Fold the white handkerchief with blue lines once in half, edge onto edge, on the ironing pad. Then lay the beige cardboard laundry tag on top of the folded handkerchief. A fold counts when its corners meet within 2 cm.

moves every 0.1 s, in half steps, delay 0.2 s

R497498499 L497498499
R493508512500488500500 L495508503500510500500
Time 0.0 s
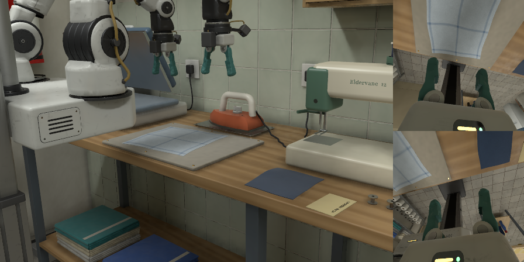C515 R514537514500600500572500431072e460446472 L474544578500600500572500431072e415455542

R488526532500468500500 L492522510500528500500
R482546557500450500500 L489540519500542500500
R477560577500440500500 L487552528500550500500
R473566587502436499500 L484560530500554500500
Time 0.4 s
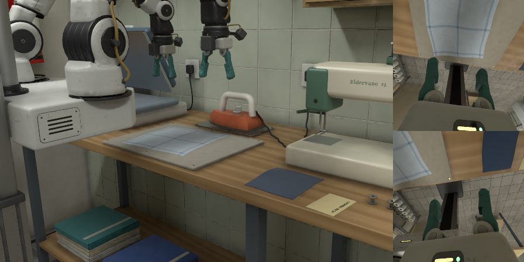C515 R512541518500600499582500442072e461447474 L474547579500600500563500423072e416455543

R472566588502434499500 L482560531499556498500
R472566588502434499500 L481558529501554497500
R470566589502436499500 L482558531502554499500
R471568591502434499500 L484560530502554499500
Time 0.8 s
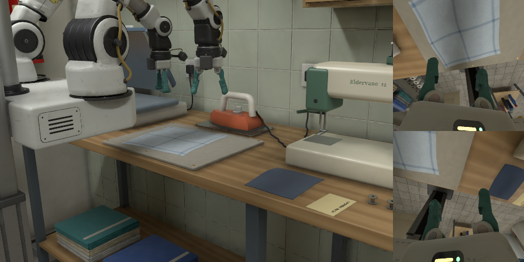C515 R508555536500600499599500483072e468452487 L471560586500600499530499405072e419460550

R471570591503434501500 L484562530500556500500
R473572590503434501500 L484562527500556500500
R473572587502434499500 L486562526502554499500
R475568579502434499500 L488556522502554499500
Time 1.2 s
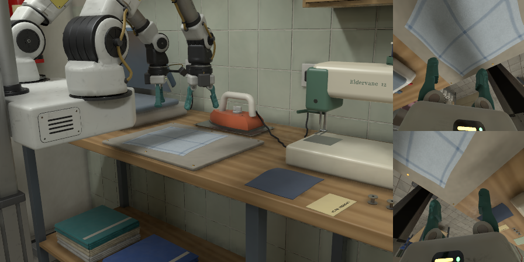C515 R502569554499600499596501529072e474463501 L468573592500600499491499400072e420466558

R479564566502436499500 L489552517502554499500
R484556551503442498500 L490544511500550500500
R489546534503452498500 L494534506500540500500
R493528519503468501500 L497520502502526499500
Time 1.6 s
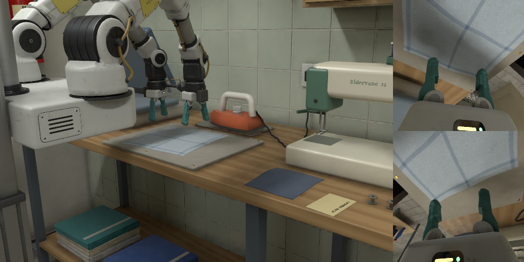C515 R498583570500600499573501568072e478478513 L465585597500600500454500411072e421474566

R497512507503484501500 L498506501502512499500
L499498498
hold
hold
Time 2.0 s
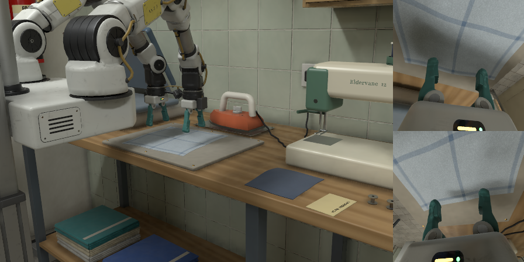C515 R497588573500600500559500581072e480485516 L465589598500600500441500420072e421477569

hold
hold
hold
R498496497 L499496496
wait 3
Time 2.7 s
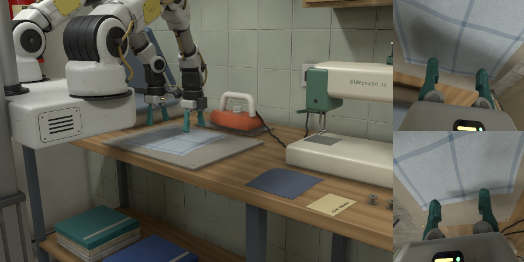C515 R497588573500600500559500581072e480485516 L465588598500600500441500419072e421477569

R497520502 L495520503
R494542506497500499500 L491542508
R494548506 L493548507
R498540504 L495538503
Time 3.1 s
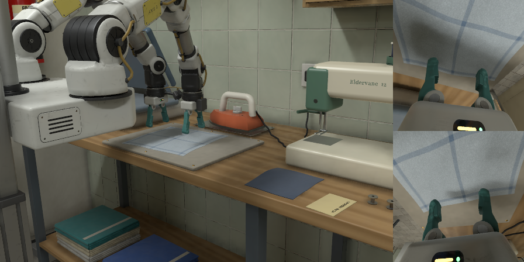C515 R496591574500600500559500581072e480485516 L465591598500600500441500419072e421478569

R499528498 L499526498
R499518496 L498518497
R499510496 L501512497
R501508497502498499490 L501508497500500500490
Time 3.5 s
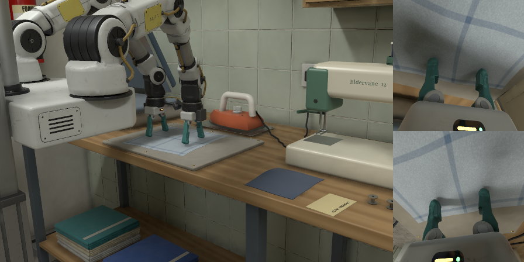C515 R496599575500600499559501581072e480493519 L464599599500600500441500419072e423484572

hold
R501502497500500500490 L501500497500500500490
R502502496 L502500496500500500490
R504502495500500500490 L502502496500500500490
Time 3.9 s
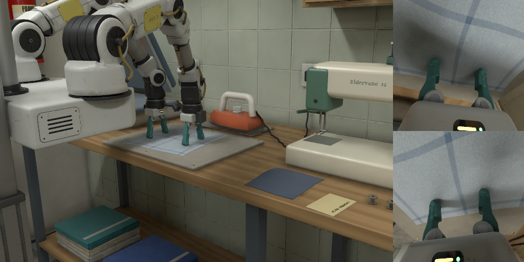C515 R496600574500600500559500581071e480494520 L464600599500600500441500419063e424486572

R504502495500500500490 L502500496500500500490
R504502495500500500490 L504500495500500500490
R504502495500500500490 L504502495500500500490
R504504495500500500490 L504502495500500500490
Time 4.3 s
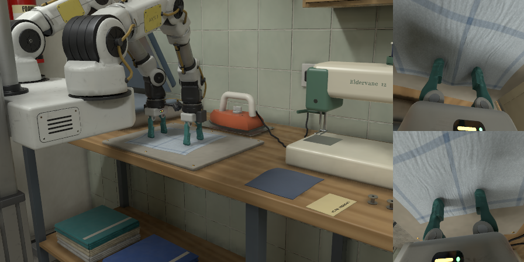C515 R496599574500600500559500581054e480494519 L464599599500600500441500419053e424485572

R504504495500500500490 L502502496500500500490
R504506495500500500490 L504504495500500500490
R504506495500500500490 L504504495500500500490
R504506495500500500490 L503504493499500498490
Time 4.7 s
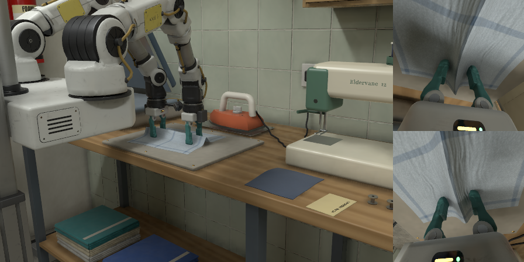C515 R497599574500600500559500581036e480493519 L465599599500600500441500419034e424486572

R504508495500500500490 L502506496500500500490
R504508495500500500490 L504506495500500500490
R503508493500500500490 L504506495500500500492
R504508495500500500492 L504506495500500500493
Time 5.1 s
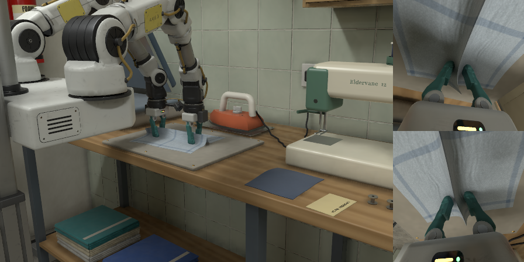C515 R497599574500600500559500581017e481493519 L465599598500600500441500419015e425486571

R504506495500500500494 L502502496500500500495
R502502496 L501500497
R502498496 L501496497
R502494496499498498495 L501492497
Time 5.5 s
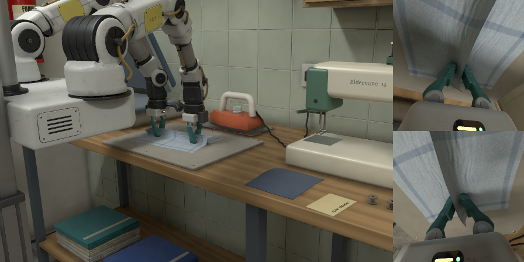C515 R497599573500600500559500581003e481494519 L465600598500600500441500419005e425486571

R501486497 L501484497
R498478497500500500500 L498478497
R498470497 L498470497
R501466497 L498466497
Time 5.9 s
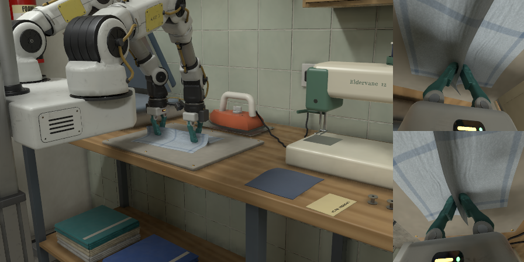C515 R498598573500600499558500581002e481492519 L466598598500600500441500419002e425485571

R501476497 L499476498
hold
R499498498
hold
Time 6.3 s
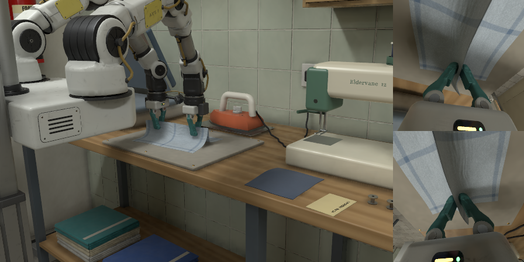C515 R498593573500600500559500581002e480488517 L466593598500600500441500419002e423481570

hold
hold
R503466505510500493500 L503464505505500497500
R509432513517500486500 L509430513508500495500
R516408525524500482500 L516410525512500492500
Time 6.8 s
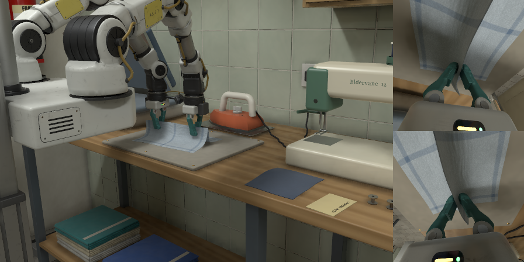C515 R498593573500600499559500581002e480488517 L466593598500600500441500419002e423481570

R522408533526500481500 L522412533511500491500
R529416543526500481500 L527418542511500491500
R531430547526500481500 L531430547512500492500
R531450547522500486500 L531450547510500493500
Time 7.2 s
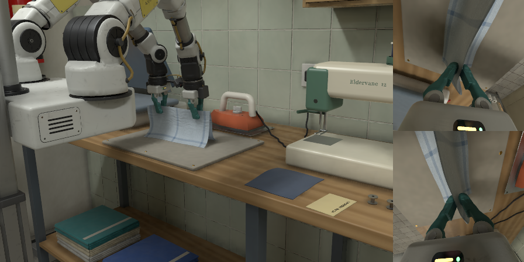C515 R501577578511598514558482580002e476476513 L469578603505600507442508419002e419472566

R526470540517500489500 L528472539508500495500
R521494529 L521494529
R513510516 L513510516
R498522497498500501500 L498522497500500500500
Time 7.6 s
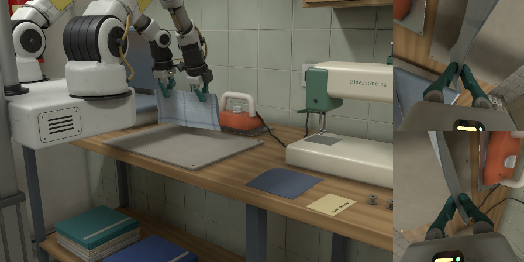C515 R507567588521594528555465576002e474474512 L475567612510599513442516420002e418471566

R482528473493500504500 L482526476498500501500
R468528454490500507500 L468528454
R458528439489500509500 L458530439498500501500
R452532431488500510500 L452532431497500502500
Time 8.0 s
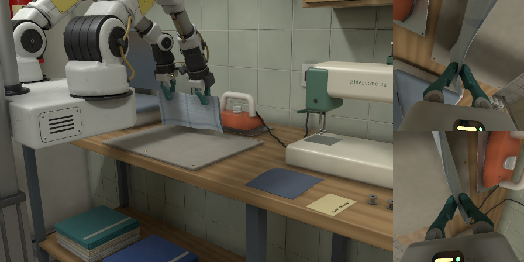C515 R507571588521594527555466576002e475476513 L475571613510599513442516420002e419473567

R451534429487500509500 L449534430
R451542432488500508500 L451540432
R452548434492500505500 L452548434
R456554436492500505500 L455552439
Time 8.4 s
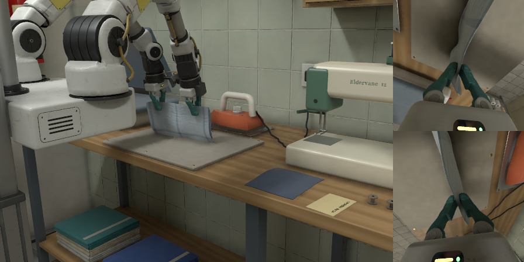C515 R498577575515597520557475578002e473472511 L466578600509599512442515420002e418468563

R459556441492500505500 L459554441
R467554450492500505500 L465552451
R471546459 L472546461
R477536469497500502500 L477536469
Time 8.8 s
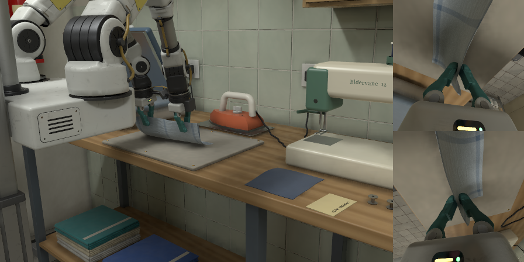C515 R489588563511598514558482580002e471473512 L457588587509599511442514420002e421468560

R485524477497500502500 L483524478
R491512487 L491512487
hold
hold
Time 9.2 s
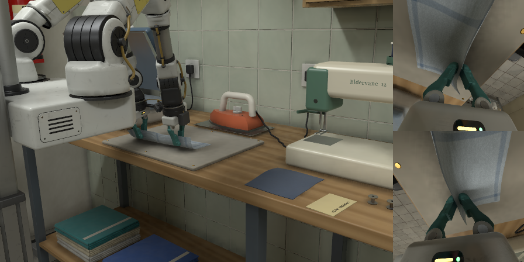C515 R484596557509599511558486580002e470476515 L452596581509599511442514420002e426471558

hold
hold
R499496496500500500512 L498496497500500500512
R497492492500500500522 L496492493500500500522
R493488490498500504500 L492488488497500502500
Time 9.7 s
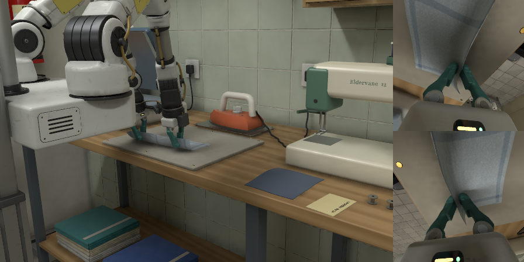C515 R484597556509599511558486580002e470476515 L452597580508599511442514420002e427472558

R490484485494500506500 L490482485493500504500
R487478480490500507500 L489476483491500508500
R483474478488500508500 L484474479489500509500
R481484474488500508500 L481486474488500508500
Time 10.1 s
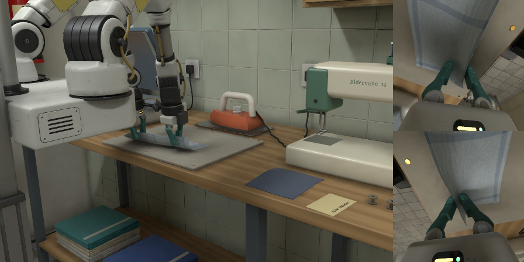C515 R483594554506599508558490581002e471474514 L451594578506599508442510419024e425470558

R481500474488500508500 L480502473488500508500
R483520478489500509500 L485518477488500508500
R490530485491500508500 L490528485490500507500
R496528491 L496528493
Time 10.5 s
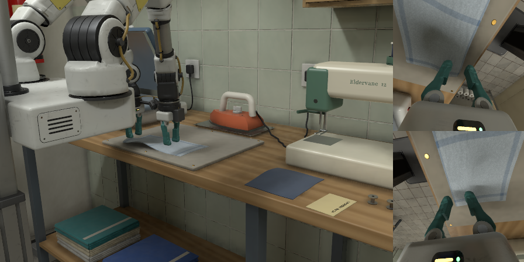C515 R479593549501600500559499581024e472472511 L447593574500600500441501419024e421468560

R498518497498500501500 L498520497
R498500497 L498500497
R499480498500500500526 L498480497500500500526
R501452502e491470482 L502450503
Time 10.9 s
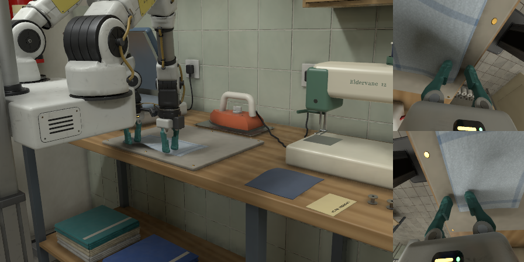C515 R478598548498600497559504581024e475476513 L446598572498600497441496419024e422472563

R505432508500500500540 L505430508500500500540
R511426517500500500540 L512428514500500500540
R512436518500500500540 L514438517500500500540
R510462512500500500540 L510462512500500500524
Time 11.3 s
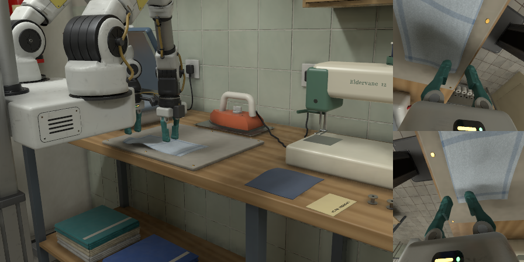C515 R479588549498600497559504581024e473471510 L447588574498600497441497419036e418466561

R505486504500500500540 L503484505
R500498500500500500536
R499498498
hold
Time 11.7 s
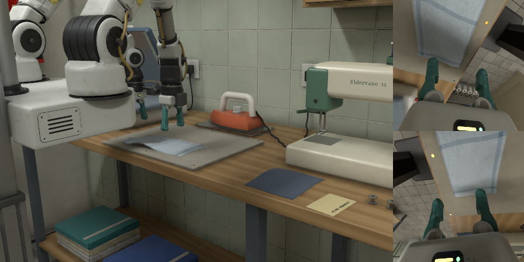C515 R481581551498600497559504581064e473467506 L449581576498600497441497419072e413462559

hold
hold
hold
hold
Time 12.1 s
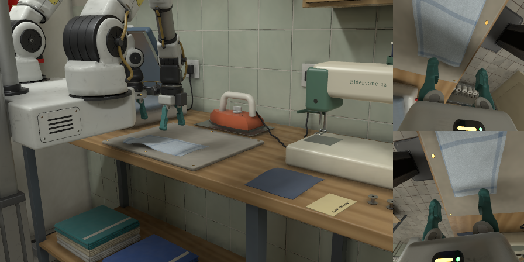C515 R481581551498600497559504581072e473467506 L449581576498600497441496419072e413462559

R517490482500512500500 L499490498500494500500
R536484460501526497500 L497482499500488500500
R558482438502536496500 L491474501503484501500
R568488424502538496500 L485472503503484501500
R576492419502538496500 L480472506500484500500
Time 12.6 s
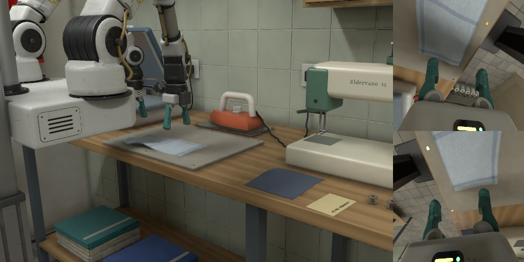C515 R485579547499600497568503574072e473465504 L448579576498600497446497416072e412461558

R576496419502540496500 L478474510500482500500
R576496419503540498500 L474478512500482500500
R577498416503540498500 L470480513503482501500
R578500418503540498500 L470482513501482502500
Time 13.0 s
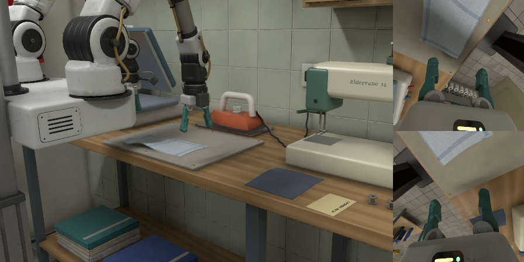C515 R501578531501600500585500552072e477460495 L444574578499600498456497410072e408457555

R577502416502540496500 L470482513500482500500
R578502418502540496500 L470484513500482500500
R574502420503540498500 L470486513502482499500
R578504418503540498500 L470486513502482499500
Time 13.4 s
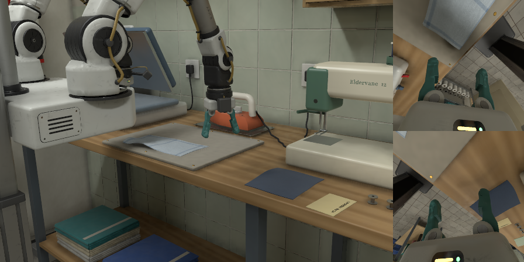C515 R517578514502600502596497526072e484459487 L439570581499600498468498405072e404454553

R575506417503540498500 L470484513500482500500
R576506419503540498500 L468486514501482502500
R576508419503540498500 L468486514501482502500
R573508418505538497500 L470486513500484500500
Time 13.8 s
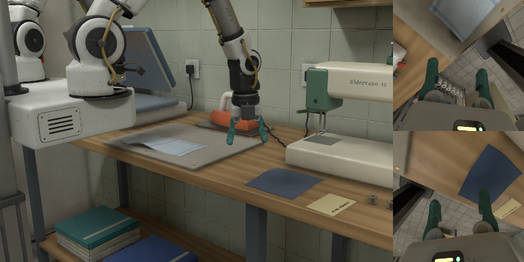C515 R532580498504600503600496498072e491461479 L433567584499600499481498402072e401452551

R573510418506538498500 L470486513502484499500
R576512419506540498500 L468486514502482499500
R574514420504540499500 L468486514500482500500
R574516420504540499500 L468486514500482500500
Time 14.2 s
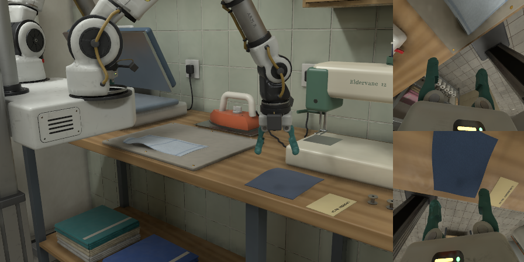C515 R548582481506600506595496470072e498466471 L427565586500600499493499400072e398451549

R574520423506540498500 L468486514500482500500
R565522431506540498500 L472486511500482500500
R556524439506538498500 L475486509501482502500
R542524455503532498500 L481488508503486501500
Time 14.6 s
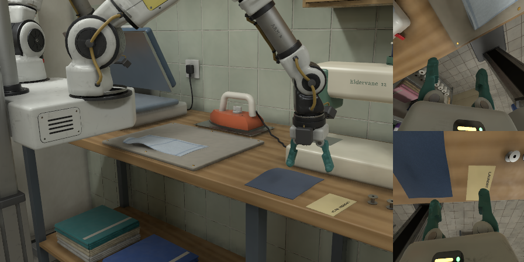C515 R564586465507599508583498444072e506475463 L421562589500600499506499400072e395450547

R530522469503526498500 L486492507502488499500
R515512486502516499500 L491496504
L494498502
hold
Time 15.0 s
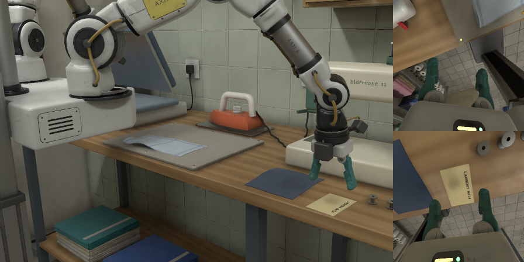C515 R572591456509599509569500428072e511484458 L418560591500600500516500401072e393449546

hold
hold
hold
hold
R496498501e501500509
